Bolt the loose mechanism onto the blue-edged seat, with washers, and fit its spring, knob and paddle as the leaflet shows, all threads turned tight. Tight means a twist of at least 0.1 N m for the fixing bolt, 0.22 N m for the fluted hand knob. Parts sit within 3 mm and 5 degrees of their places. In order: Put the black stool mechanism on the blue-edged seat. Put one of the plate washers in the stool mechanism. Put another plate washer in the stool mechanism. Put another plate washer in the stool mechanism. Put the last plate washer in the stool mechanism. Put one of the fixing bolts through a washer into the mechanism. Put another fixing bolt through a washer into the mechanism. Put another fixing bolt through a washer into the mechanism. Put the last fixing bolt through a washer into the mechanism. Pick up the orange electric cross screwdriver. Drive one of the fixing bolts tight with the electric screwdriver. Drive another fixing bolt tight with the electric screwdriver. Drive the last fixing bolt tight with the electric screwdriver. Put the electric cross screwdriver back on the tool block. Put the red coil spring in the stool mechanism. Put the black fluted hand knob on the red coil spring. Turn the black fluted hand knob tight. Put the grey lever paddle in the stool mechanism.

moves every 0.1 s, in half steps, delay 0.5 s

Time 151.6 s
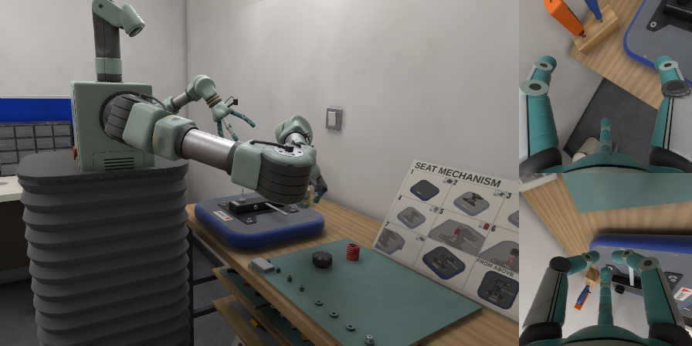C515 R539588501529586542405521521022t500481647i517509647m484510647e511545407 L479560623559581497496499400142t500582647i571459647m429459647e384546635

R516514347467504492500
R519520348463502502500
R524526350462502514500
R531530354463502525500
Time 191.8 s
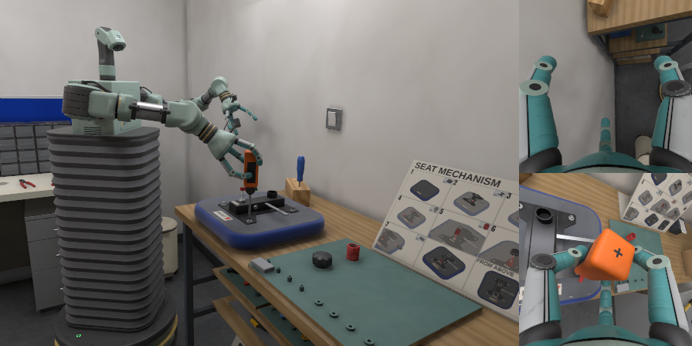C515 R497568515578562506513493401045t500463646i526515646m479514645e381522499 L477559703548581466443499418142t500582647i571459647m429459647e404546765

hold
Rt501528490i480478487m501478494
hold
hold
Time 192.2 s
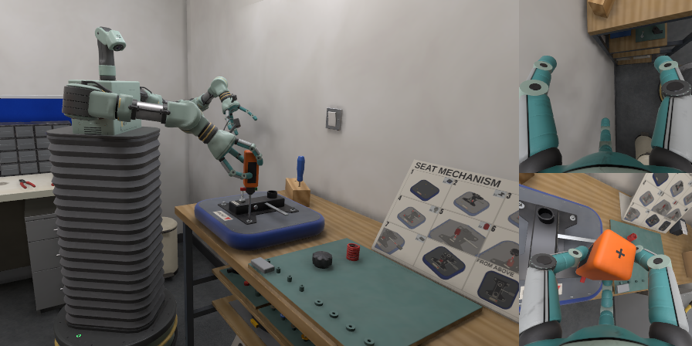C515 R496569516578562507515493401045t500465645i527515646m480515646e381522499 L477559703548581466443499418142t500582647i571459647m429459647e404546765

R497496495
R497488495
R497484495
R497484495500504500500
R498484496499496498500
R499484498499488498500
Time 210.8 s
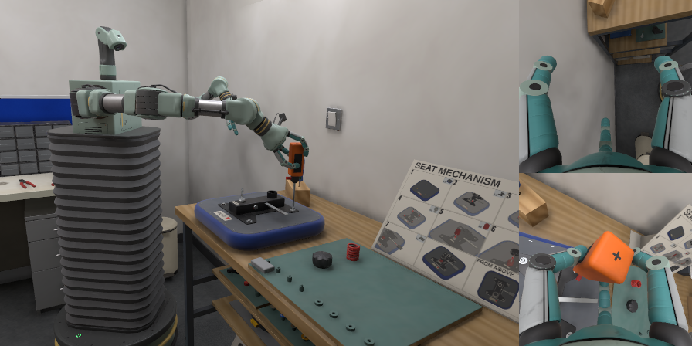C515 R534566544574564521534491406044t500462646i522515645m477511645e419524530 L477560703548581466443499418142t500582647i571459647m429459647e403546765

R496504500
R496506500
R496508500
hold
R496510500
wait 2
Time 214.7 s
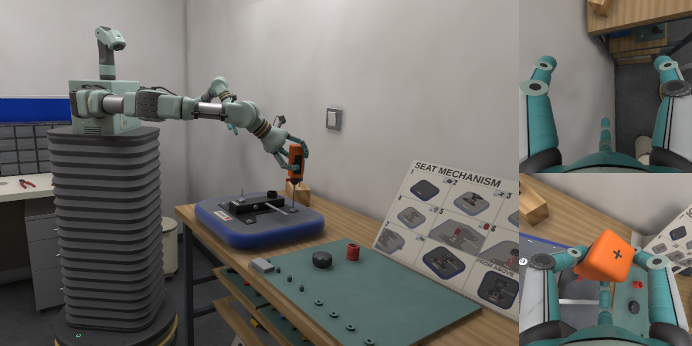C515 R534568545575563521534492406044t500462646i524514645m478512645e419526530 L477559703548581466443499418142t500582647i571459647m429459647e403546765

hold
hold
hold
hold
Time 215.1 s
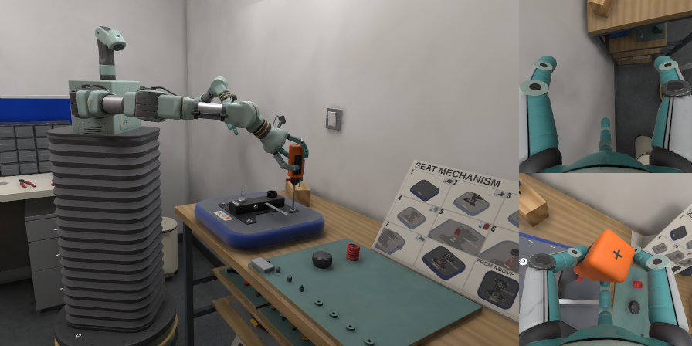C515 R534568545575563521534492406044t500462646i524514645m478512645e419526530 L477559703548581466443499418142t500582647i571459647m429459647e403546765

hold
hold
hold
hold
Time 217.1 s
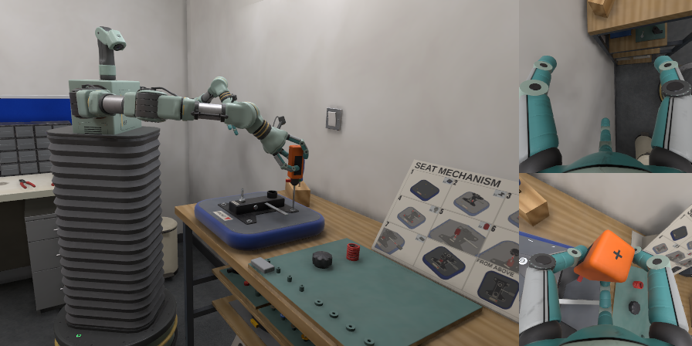C515 R534568545574563522534492406044t500463646i524514645m478512645e419526530 L477560703548581466443499418142t500582647i571459647m429459647e403546765

R497496495
R497488495i482478488m503478493
R497486495
R497484495499504498500
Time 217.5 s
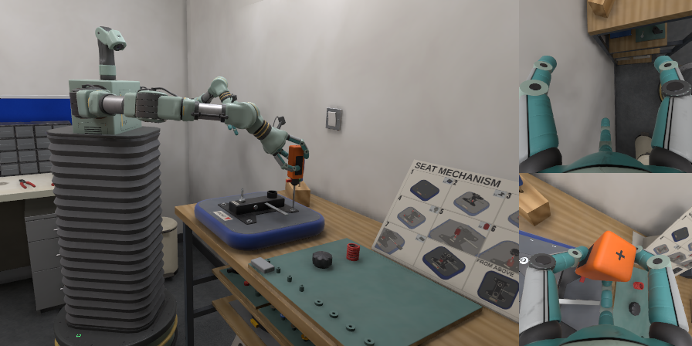C515 R534568545574563523535492407045t500464645i526515646m480515645e419526530 L477560703548581466443499418142t500582647i571459647m429459647e403546765

R497484495499496498500
R498484496499488498500m504481493
R499486498499480498500
R498486501501476497500i487478490
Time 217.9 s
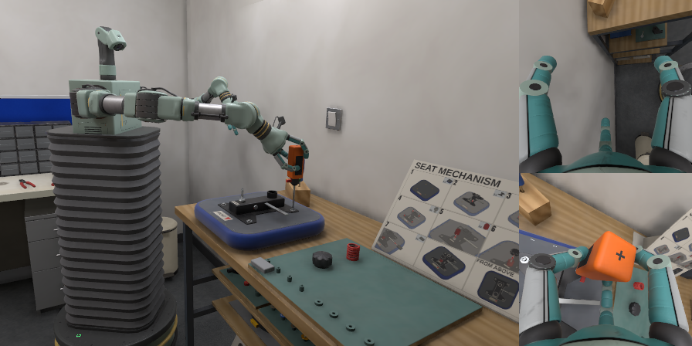C515 R533568545574564523536492407045t500465645i526515646m480515645e419526530 L477560703548581466443499418142t500582647i571459647m429459647e403546765

R496486502502474499500
R495486504502474499500i490478490m508485494
hold
hold
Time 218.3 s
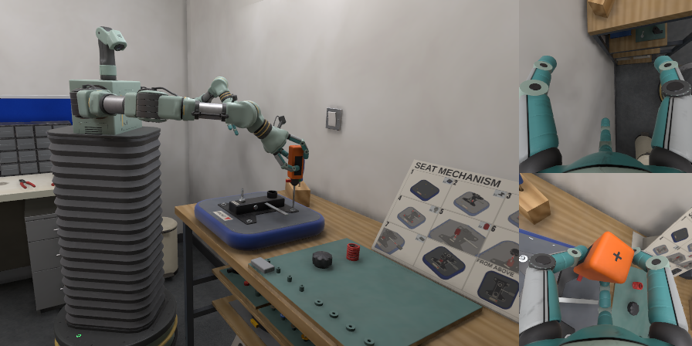C515 R534568544573564524538491408044t500463646i523515645m477512646e419526530 L478560703548581466443499418142t500582647i571459647m429459647e403546765

hold
R490498503500498500500
hold
hold
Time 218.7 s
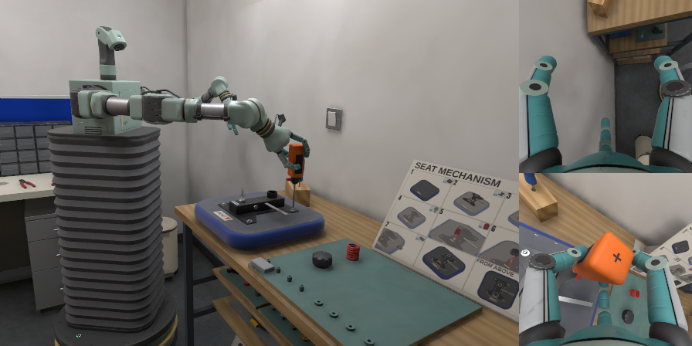C515 R534566544570564533549491413044t500462646i521515645m475511645e423528536 L477559703548581466443499418142t500582647i571459647m429459647e403546765

Ri491478491m508485494
R490494503
R490484503
R491472504
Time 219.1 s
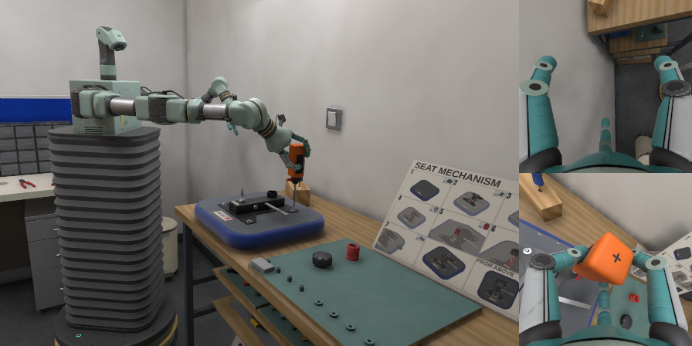C515 R535566544568563536553491416044t500462646i521515645m475511645e425528540 L478560703548581466443499418142t500582647i571459647m429459647e403546765

R489456510502502499500
R486444518502506499500
R478428537504508498500
R470418557504508498500
R457420581
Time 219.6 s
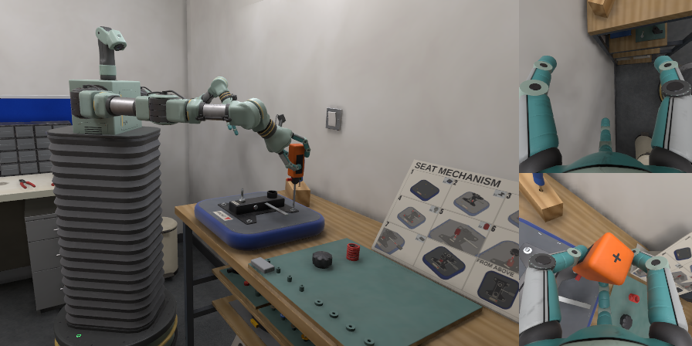C515 R535566544568563537553491416044t500462646i521515645m475511645e425528540 L477560703548581466443499418142t500582647i571459647m429459647e403546765

R447436595
R440464601496500502500
R439494597493500504500i492478492m509485494e479452484
R439528584491502504500e483466488
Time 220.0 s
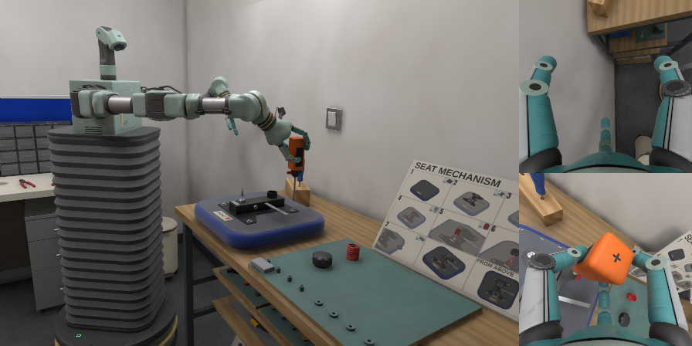C515 R534560546569563536552492415044t500462646i521515645m475511645e423524536 L478560703548581466443499418142t500582647i571459647m429459647e403546765

R439556570493504504500
R445570551498506501500
R453570536
R469550522504504500500
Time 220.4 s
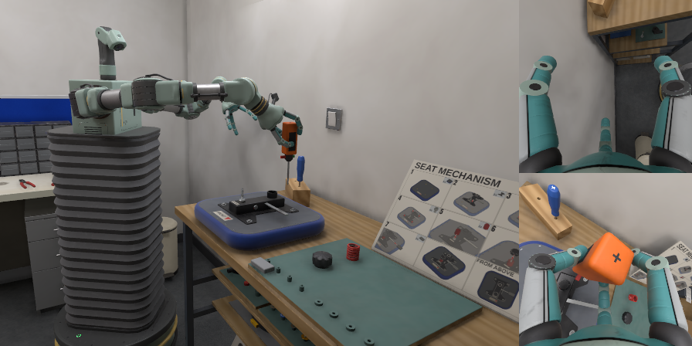C515 R528549559570562534550492414044t500462646i521515645m475511645e416516528 L477559703548581466443499418142t500582647i571459647m429459647e403546765

hold
hold
hold
hold
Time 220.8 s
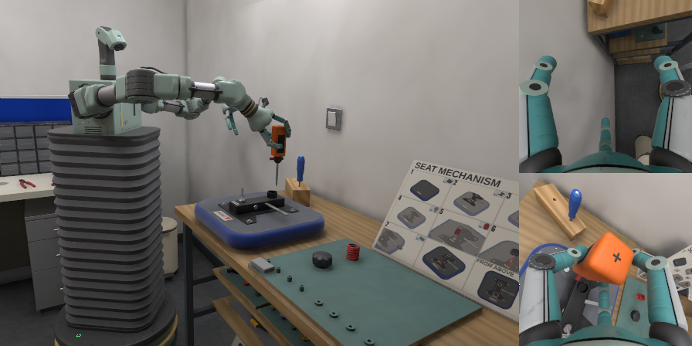C515 R520556571570565530548488413044t500462646i521515645m476511645e413511525 L477560703548581466443499418142t500582647i571459647m429459647e403546765

hold
R496504500
R495512498501500497500
R496518500i493478492m510485493
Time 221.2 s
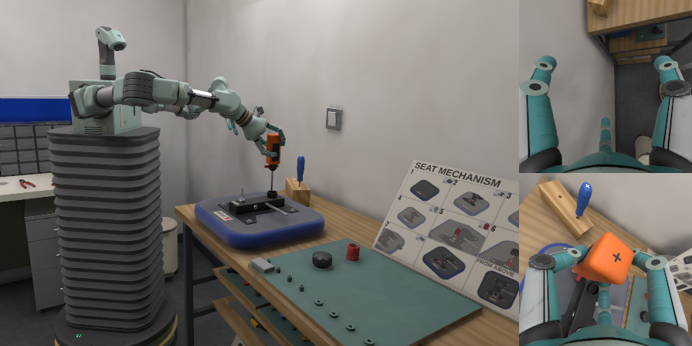C515 R516563573570565530547490412044t500462646i521515645m476511645e412513523 L477560703548581466443499418142t500582647i571459647m429459647e403546765

R495516498
R496510500
hold
hold
hold
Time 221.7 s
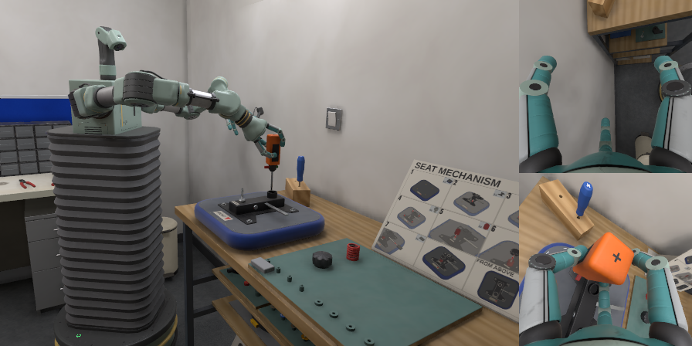C515 R516564574570564530547490412044t500462646i521515645m476511645e412514523 L477560703548581466443499418142t500582647i571459647m429459647e403546765

hold
hold
hold
R497498499
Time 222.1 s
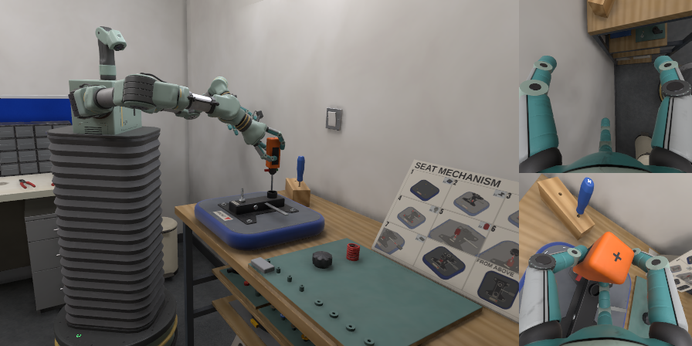C515 R516566573571564530547490412044t500462646i522515645m476511645e412515523 L477560703548581466443499418142t500582647i571459647m429459647e403546765

hold
hold
R496502500
R496504500
R496508500
hold
R496508497
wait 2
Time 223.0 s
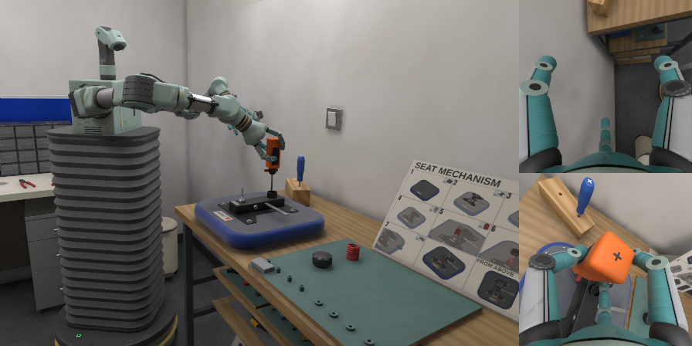C515 R516566574571564530547490412044t500462646i522515645m476511645e412516523 L477560703548581466443499418142t500582647i571459647m429459647e403546765

hold
hold
R496508497
hold
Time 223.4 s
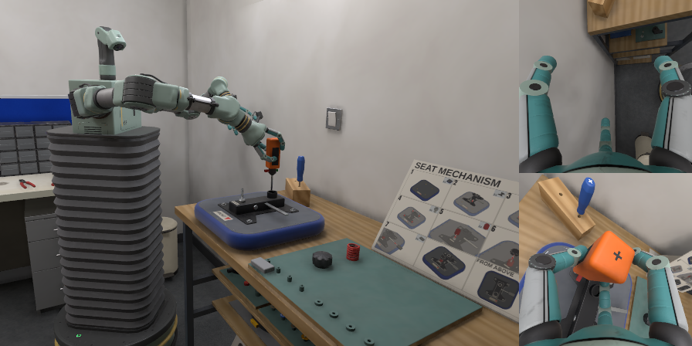C515 R516567574571563531547490412044t500463646i523515645m477512645e412516523 L477559703548581466443499418142t500582647i571459647m429459647e403546765

hold
hold
hold
R498508496
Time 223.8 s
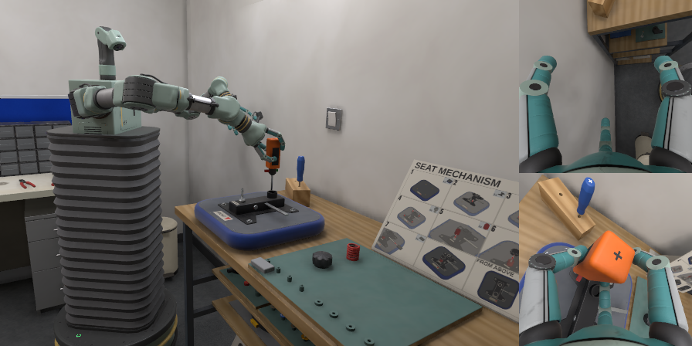C515 R516567574571563531547490412044t500463646i523515645m477512645e412516523 L477560703548581466443499418142t500582647i571459647m429459647e403546765

hold
hold
R496508497
hold
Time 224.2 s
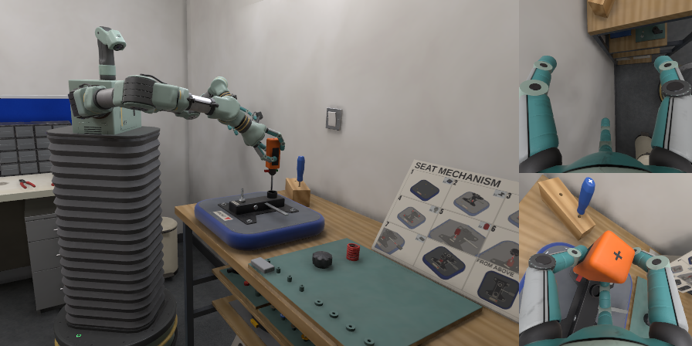C515 R516567574571563531547490412044t500463646i523515645m477512645e412516523 L477560703548581466443499418142t500582647i571459647m429459647e403546765

R496510497
hold
hold
hold
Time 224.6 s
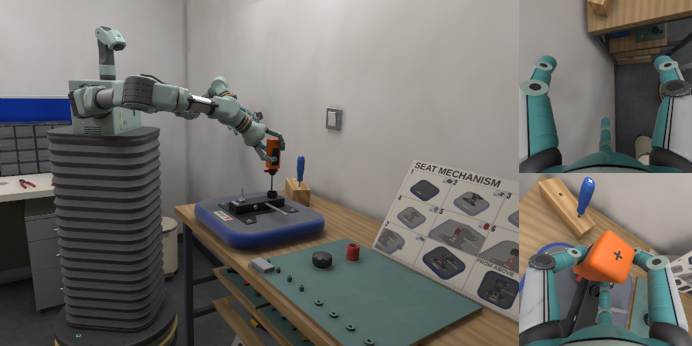C515 R516567574571563531547490412044t500463646i523515645m477512645e413516523 L477560703548581466443499418142t500582647i571459647m429459647e403546765

hold
R496510497
hold
hold
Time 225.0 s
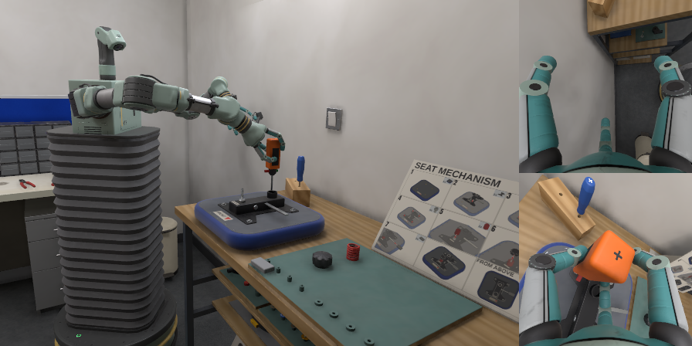C515 R516567574571563531547490412044t500463646i523515645m477512644e413517523 L477559703548581466443499418142t500582647i571459647m429459647e403546765

R496510497
hold
hold
hold
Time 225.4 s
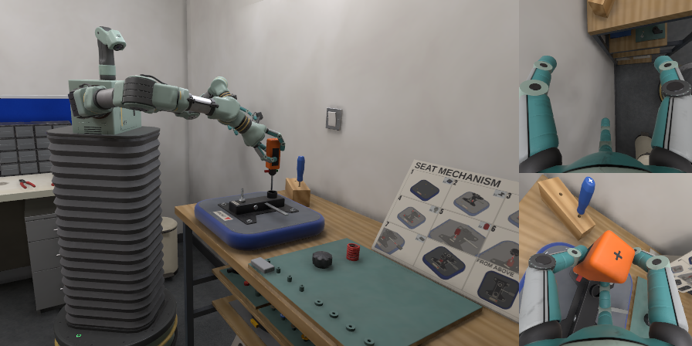C515 R516567574571563531547490412044t500463646i523515645m477512644e413517523 L477560703548581466443499418142t500582647i571459647m429459647e403546765

R498510496
hold
R496510497
R496510497
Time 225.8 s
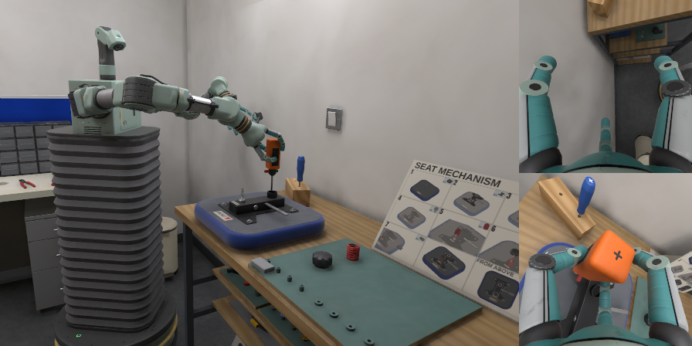C515 R516568574571563531547490412044t500463646i523515645m477512644e413517523 L477560703548581466443499418142t500582647i571459647m429459647e403546765

hold
hold
hold
R496510497
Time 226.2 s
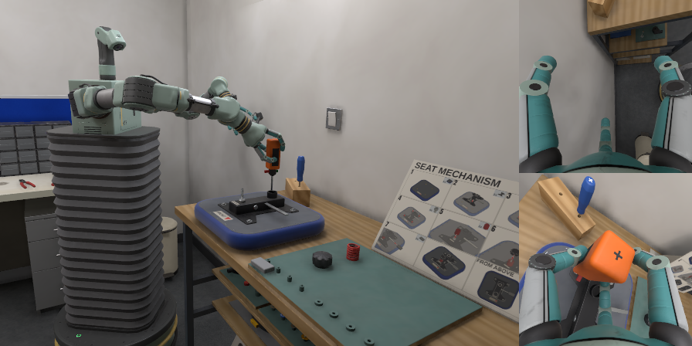C515 R516568574571563531547490412044t500463646i523515645m477512644e413517523 L477559703548581466443499418142t500582647i571459647m429459647e403546765

hold
Ri490478491m507484494
hold
hold
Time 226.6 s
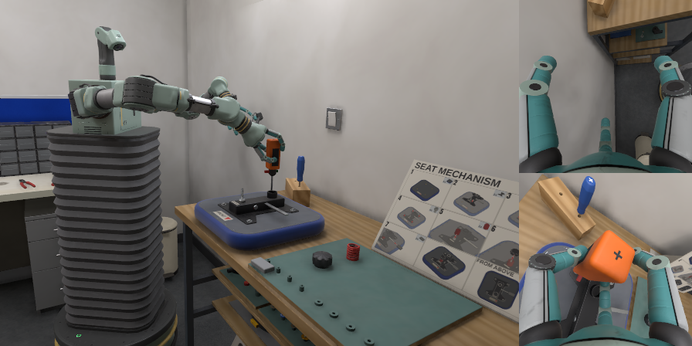C515 R516568574571563531547490412044t500463646i523515645m477512644e413517523 L477560703548581466443499418142t500582647i571459647m429459647e403546765

hold
hold
hold
hold
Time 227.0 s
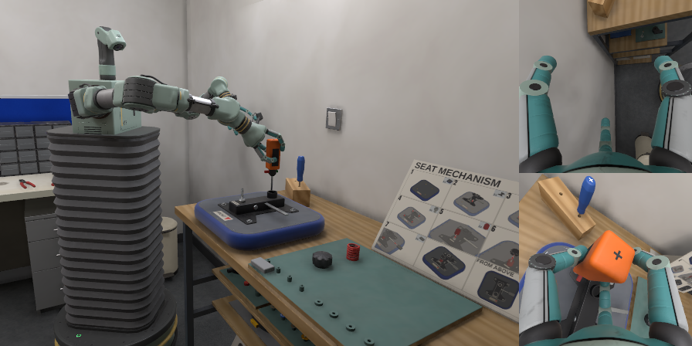C515 R516568574571563531547490412044t500463646i523515645m477512644e413517523 L477559703548581466443499418142t500582647i571459647m429459647e403546765

hold
hold
hold
hold
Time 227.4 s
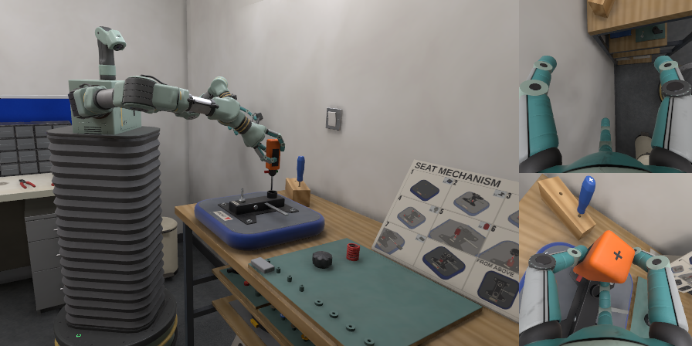C515 R516568574571563531547490412044t500463646i523515645m477512644e413517523 L477560703548581466443499418142t500582647i571459647m429459647e403546765

hold
hold
hold
hold
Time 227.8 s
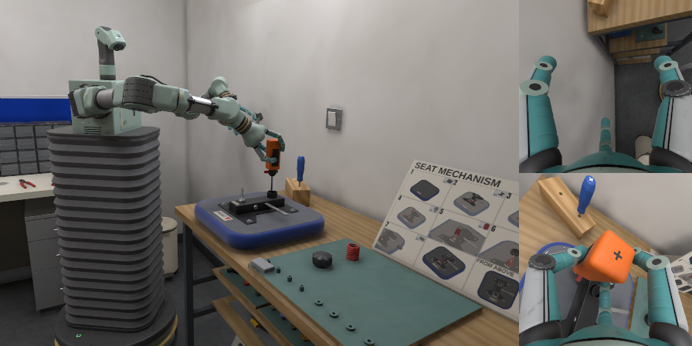C515 R516568574571563531547490412044t500463646i523515645m477512644e413517523 L477560703548581466443499418142t500582647i571459647m429459647e403546765

hold
hold
hold
hold
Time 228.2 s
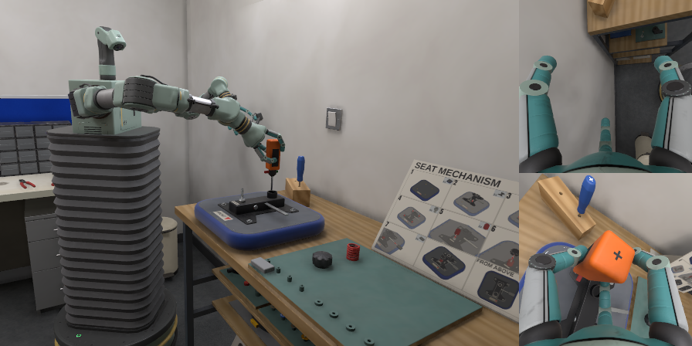C515 R516568574571563531547490412044t500463646i523515645m477512645e413517523 L477560703548581466443499418142t500582647i571459647m429459647e403546765

hold
Ri486478490m506481494
hold
hold
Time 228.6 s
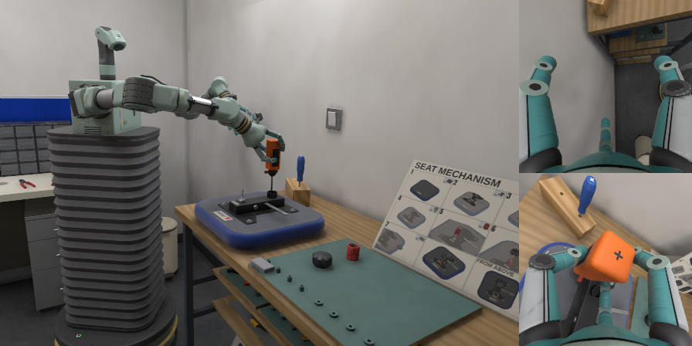C515 R516568574571563531547490412044t500463645i524515645m478513645e413517523 L477560703548581466443499418142t500582647i571459647m429459647e403546765

R499496494
R499488494i484478489m504479493
R499486494
R499484494499502498500
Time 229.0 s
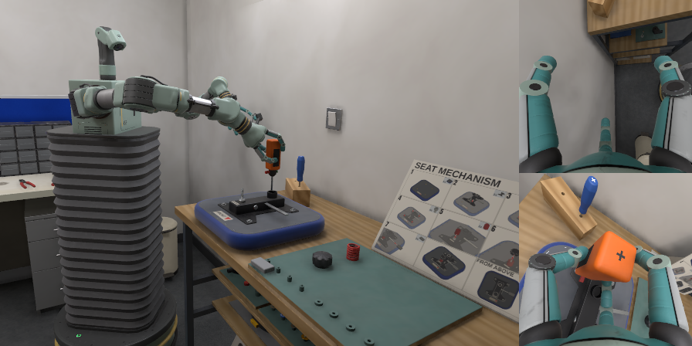C515 R516568574570563532548491413045t500464645i526515646m479515645e413517523 L477560703548581466443499418142t500582647i571459647m429459647e403546765

R500484496499496498500
R501484497499488498500
R499484498501480497500
R500484500501476497500
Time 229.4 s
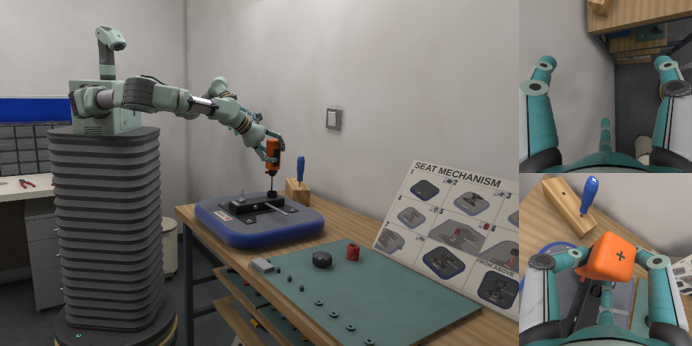C515 R516568574570564532549491413045t500464645i526515647m479515646e413517523 L477560703548581466443499418142t500582647i571459647m429459647e403546765

R498484501501474497500
R499486503501474497500i490478490m508484493
R496498502500480500500
hold
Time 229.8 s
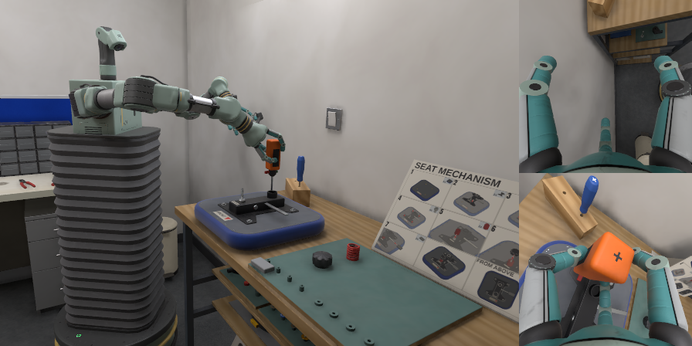C515 R516568574569564534551490415044t500463646i523515646m477512646e412517523 L478560703548581466443499418142t500582647i571459647m429459647e403546765

hold
hold
hold
hold
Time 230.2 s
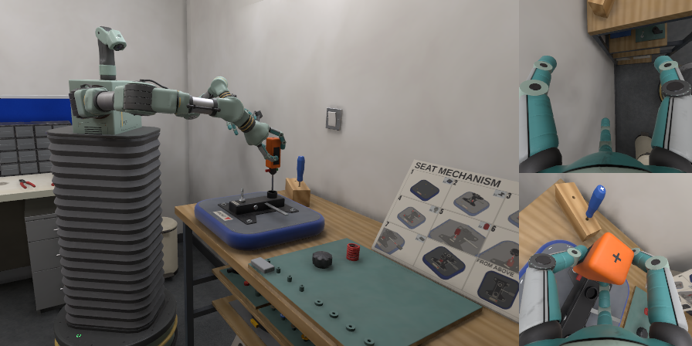C515 R517566574564564543562490422044t500462646i522514645m476511646e413520522 L477559703548581466443499418142t500582647i571459647m429459647e403546765

hold
R496496500
R496490500
R496480500
R495466504494500496500
